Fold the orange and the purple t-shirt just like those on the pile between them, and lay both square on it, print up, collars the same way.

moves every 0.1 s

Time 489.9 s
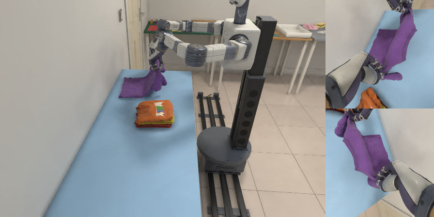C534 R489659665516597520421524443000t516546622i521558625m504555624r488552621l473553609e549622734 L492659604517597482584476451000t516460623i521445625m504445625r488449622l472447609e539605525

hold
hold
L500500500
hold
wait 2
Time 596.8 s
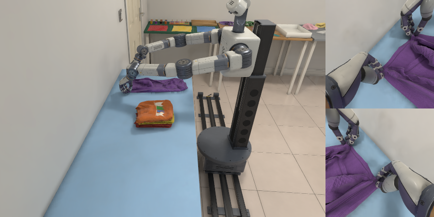C534 R442701659511598486406506466002t515539624i521556625m504557625r488554622l471556610e533643710 L439701611512599512589495455003t515461624i521444625m504443625r488447621l472442610e530641566

R498496500t500492500i500506500m500505500r500508500l501505499 L498496500t500508500i500494500m500494500l501494500
R498492500t500493500i500506500m500506500r500508500l501507500 L498491501t500507500i500494500m500494500r500491500l501494499
R499489500t500496500r500507500l501506500 L499489501t500504500m500497500
R500488500500498501500i500503500 L500488500500502501500i500497500
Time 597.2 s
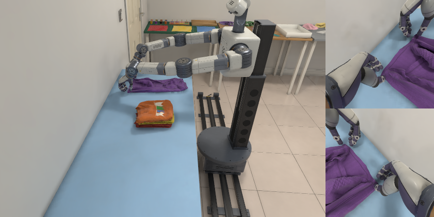C534 R442697659511598486406505466021t515529624i521565625m504565625r488565622l473566609e533641709 L439697611512599512589495454021t515471624i521435625m504435625r488435621l473433609e530639566

R501488499501496501500m500502500r500503500l500503500 L501488500500504501500r500498500l500498500e499491495
R502487498501493501500 L502487502499506501500m500499500
R502486497501491502500t500499500i500501500l500501500 L503486502499507501500t500501500i500499500r500499500
R503488497501490502500 L504487503499509502500l500499500
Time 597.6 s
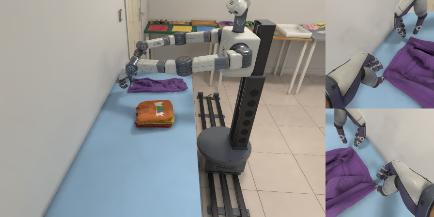C534 R442692658510599489410504456024t515528624i521566625m504566625r488567622l473568609e533639710 L440692612511599510584496447023t515472624i521434625m504434625r488433621l473432609e530636565

R504488496501489502500t500499500r500501500l500501500 L504487503500510502500t500501500m500499500r500499500
R505488496501488502500 L505489504500511502500
R506489496500487502500t500499500i500501500m500501500l500501500 L507490504500512502500t500501500i500499500l500499500
R507491496500487502500 L507491504500512503500
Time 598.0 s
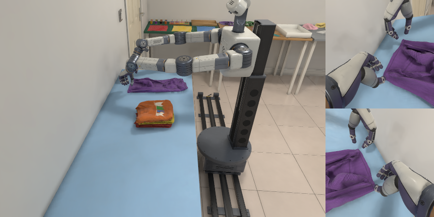C534 R444687656508599491419502441025t515527624i521567625m504567625r488568622l473569609e533638711 L442687613509599508575499433025t515473624i521433625m504433625r487432621l473431609e530634563

R507494495500488502500 L507493504500511502500
R505496496500491502500 L506496502500509501500
R503497497500493501500 L504497502500507501500
R502498499
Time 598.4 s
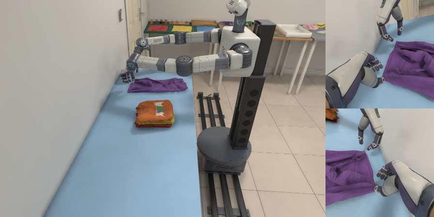C534 R446686655507599492427500432026t515527624i521567625m504567625r488568622l473570609e533639711 L444686614508599507566500425026t515473624i521433625m504433625r487432621l473430609e530634562

hold
hold
hold
R502503499500498501500e500499502 L502503502500501501500m500499500
R504507497500496502500t500499500i500501500m500501500r500501500l500501500e502502504 L504506505501503503500t500501500i500499500r500499500l500499500
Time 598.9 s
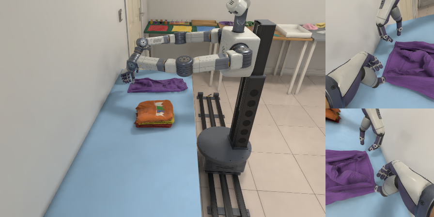C534 R447686655506600493429499430026t515527624i521567625m504567625r488568622l473570609e533638711 L444686615507600507565501424026t515473624i521433625m504433625r487432621l473430609e530634561

R505511495499494503500e503506504 L506511506501504504500
R506514495499494504500r500501500 L506513507501505504500
R506515495499494504500 L505515506501504503500
R505515496499495503500 L505515506501503503500
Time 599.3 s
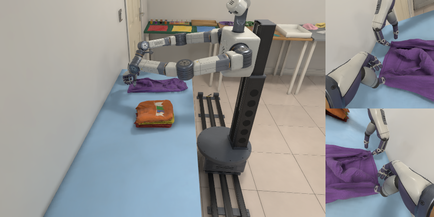C534 R449691653502600492434496425027t515526624i521568625m504568625r488569622l473570609e534642713 L446691617503600508561505421027t515474624i521432625m504432625r487432622l472429609e531638558

R503515497 L503515503501502502500
R501514499500499501500 L501515501
R501514499 L500514500
R500512500 L500512501
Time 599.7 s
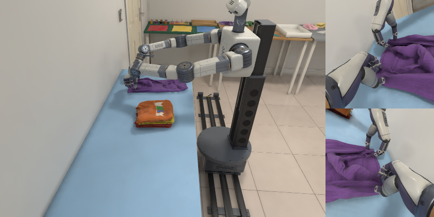C534 R450698652501600492436494423028t515526624i521568625m504568625r488569622l473570609e535645713 L447698618501600509559507420027t515474624i521432625m504432625r487431622l472429609e532642558

R500510500 L501510501
R500509500 L500508500
R500507500 L500506500
R500504501 L500505500
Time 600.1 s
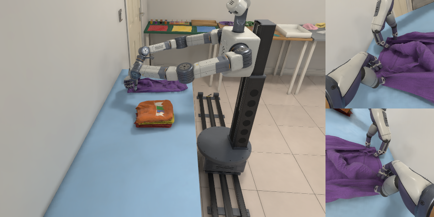C534 R450701652501600492436494423028t515526624i521568625m504568625r488569622l473570609e535647712 L447701618501600509559507420027t515474624i521432625m504432625r487432622l472429609e532644559

R500502501
R500501500
hold
hold
Lt501501500
hold
hold
Rt501499500 L500501500
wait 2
R500500501t500504500i500499500m500499500r500495500l500495500 L500502499t500497500i500501500m500501500r500506500l500506500
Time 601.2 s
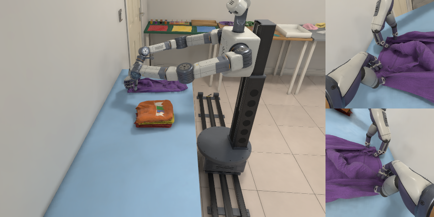C534 R450701652501600492436494423028t515525624i521568625m504568625r488569622l473570609e535647712 L447701618501600509559507420027t515474624i521432625m504432625r487432622l472430609e532644559

R501501501t500510498i500495499m500498499 L501502499t501491498i500504499m500503499
R501501502499500500500t501516496i500492498m500496499 L501502498t501485496i500508498m500505498
R501501502t501515496i500492498m500495499r500497500l500497500 L501501498501500501500t501485496i500508498m500505499r500502500l500502500
R501500502499500501500 L501500498r500502500l500502500
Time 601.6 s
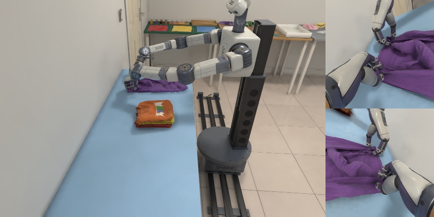C534 R450701653501600491436493423008t516540621i521561624m504564624r488563622l473565609e536648713 L447702618501600509559507420008t516461621i521439624m504437624r487437622l472435609e532645558

R502500501t500505498i499496499m500497499r500497500l500497500 L502500498501500501500i499504500m500503500r500502500l500502500e501498492
R502500502499500501500t500503499m500497500r500497500 L502500498501500501500t500496499i499504499m500503499r500503500l500503500
R502500502i500497500l500498500 L501499498501500501500
R501500502499500501500t500503499r500498500l500498500 L501500499502500501500t500495499i500504499m500503500r500503500l500503500
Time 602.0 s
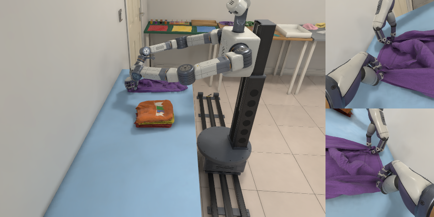C534 R451701653499599490436492423002t516543620i520558623m504561624r488560622l472562609e537648715 L448701617499599511559509420002t516458621i520441623m504440624r487440622l472439609e533645555

R501500502499500501500t500504499i500496499m500498499r500498500l500498500 L501500498
R502500502498500501500t501505499i500496499r500498500l500498500 L501500498502500501500
Rm500498500 L501500498t501494498i500506499m500503499r500502500l500502500
Ri500495499r500499500l500499500
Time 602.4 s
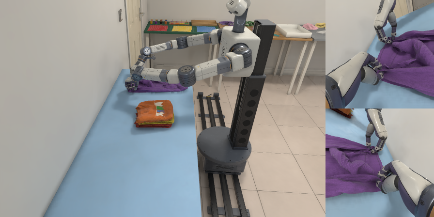C534 R451701654498599488436489424000t516544621i521558624m504559624r488558622l472560609e538649717 L449702616498599513559512420001t516457621i521441624m504442624r487443622l472441609e533646552

R500500500t500505498m501497500r500498500l500499500 L500499500m500503499r500502500l500502500
R500497500t500506498i499494498l500498500 L500496500t500493498i500507498m500503499
R499493501 L499493500r500501500
R499489502m500498499r500499500 L499489499t500492497r500501500l500501500
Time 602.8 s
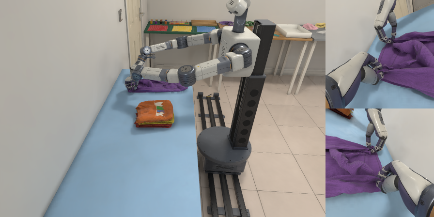C534 R451700654498599488436489424000t516544621i520558624m505558624r488556622l472558609e538649717 L448700616498599513559512420001t516457622i521442625m504442624r487445622l472443609e533645552

R499487502t501507498 L499487499m500504499r500501500
R499488502i500493498 L498488498r500501500
R499491502l500499500 L498491497i499508498
R499495502m500497499r500499500 L499495498t500491497m501503499r500501500l500501500
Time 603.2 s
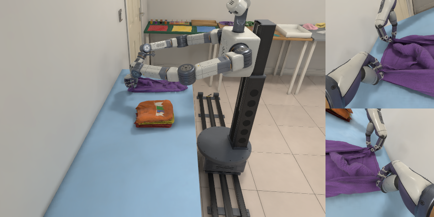C534 R451695655498599488436489424000t516544622i521559625m504558624r488555622l472557609e538647718 L448695615498599513559512420000t516458622i521442625m504443624r487446622l472444609e533643551

Rt500507497 L500498499m501503499
Ri500492498 Li500508497m501504499r500501500l500501500
Rt500508497 Lt501490496r500501500l501501500
Rr500499500l500499500 Li500509497
Rm500497499 Lr500501500
R500500500i499492497
R500499502 L499500498l500501500
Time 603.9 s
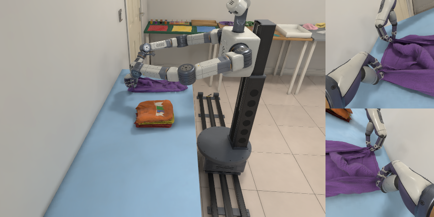C534 R451695655498599488436489424000t516543622i521558625m504556624r488554622l472556609e538646718 L448695615498599513559512420000t517458622i521442625m505444625r487448622l473445609e533643551

R500499505501500499500t500509496 L499500496499500499500t500489496
R500499507502500498500 L499499493498500498500m500504498
R500499508503500498500 L499498492497500498500
R500499509503500498500 L499499490496500498500
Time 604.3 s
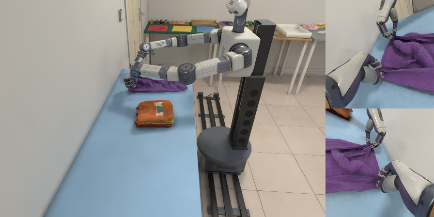C534 R451695658500600490436492423000t516543622i520558625m504556624r488554622l472556609e537645718 L447695613500599511559509420000t517458622i521442625m504444625r487448622l473446609e533642551

R499499510503500498500 L499499491497500498500
R499499510503500498500 L498499491497500498500
R500499509502500498500 L498499491497500498500
R500499508502500498500 L499499492497501498500
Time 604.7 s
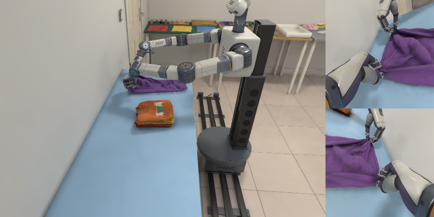C534 R451694662503600494436497423000t516543622i520558625m504556624r488554622l472556609e537644718 L447694608503600506559503420000t517458622i521442625m504444625r487448622l473446609e532640553

R500499506502500498500e498495499 L499499494498500498500
R499499504e498494499 L499499496499500499500
R500500503 L499500497499500499500
R500500502501500500500
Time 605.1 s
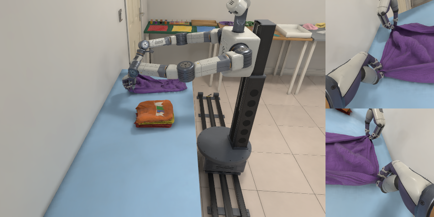C534 R451694664505600496436500423000t516543622i520558625m504556624r488554622l472556609e537642718 L447694606505600504559500419000t517458622i521442625m504444625r487448622l473446609e532639554

hold
hold
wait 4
R500501501500500499500 L500500499499500500500
R501501502501500499500 L501501497498499499500
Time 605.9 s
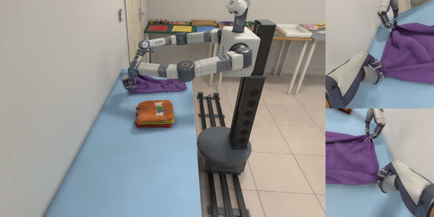C534 R451694664505600496436500423000t516543622i520558625m504556624r488554622l472556609e537642718 L447694606505600503559500419000t517458622i521442625m504444625r487448622l473446609e532639554

R501501505502500498500 L501501495498499498500
R502501507503500498500 L501501494497499498500
R502501507503500497500 L501500494497499498500
R502501506503500497500 L501500494497498498500
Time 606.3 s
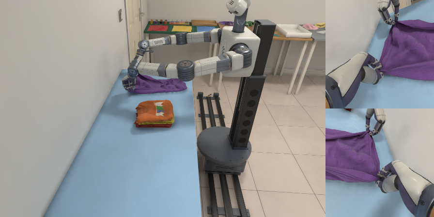C534 R452694666507600499436504423000t516543622i520558625m504556624r488554622l472556609e536641718 L447694604507600500560496420000t517458622i521442625m504444625r487448622l473446609e532638554

R501500505503500498500 L501501495497499498500
R501500505503500498500 L501501496497499498500
R501501504 L501501497498499498500
R500501503501500499500
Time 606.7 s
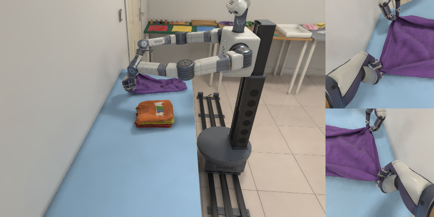C534 R452694669511599503436510423000t516543622i520558625m504556624r488554622l472556609e536640717 L448695602511599496562490422000t517458622i521442625m504444625r487448622l473446609e531637555

L500500499
hold
hold
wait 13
R500502501 L500502499
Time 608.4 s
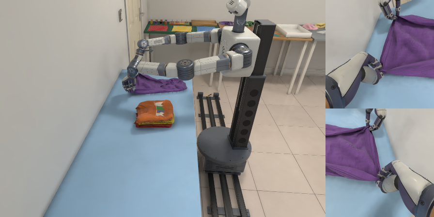C534 R452695669511599504436510423000t516543622i520558625m504556624r488554622l472556609e536640717 L448695602511599496562490422000t517458622i521442625m504444625r487448622l473446609e531637555

R500503502 L500504498
R500505502499500501500 L500505497501500501500
R500506502 L500505497
R500506502499500501500 L500506497501500501500
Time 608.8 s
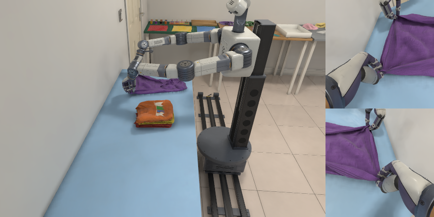C534 R452697670511599503436509423000t516543622i520558625m504556624r488554622l472556609e536642717 L448697601510599497562491422000t517458622i521442625m504444625r487448622l473446609e532639554

R499505503499500501500 L499506497501500501500
R500505502499500501500 L499505497501500501500
R500503501 L500503499
R499500499499500501500 L500500501501500501500
